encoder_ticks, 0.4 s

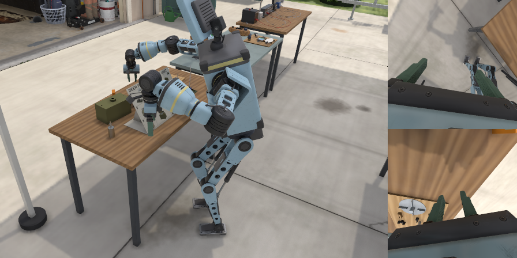R joints 105 42 -113 44 -89 70 -89, 605 -531 113, 1 -25 -97, 100 8 -1, 36. L joints 138 82 -96 107 -79 111 -154, 382 477 381, 0 0 -100, 0 -100 0, 110. Torso joints 465. Base. Camera 278 1624 1134, -5 -83 -55, -100 3 5
3240,2522,767,2552,1036,2844,1036,36,3615,2980,960,3261,1147,3307,300,110,465,0,0,2048

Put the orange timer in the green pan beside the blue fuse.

3242,2530,766,2563,1034,2841,1040,36,3617,2981,962,3267,1149,3310,305,110,465,52,28,2135
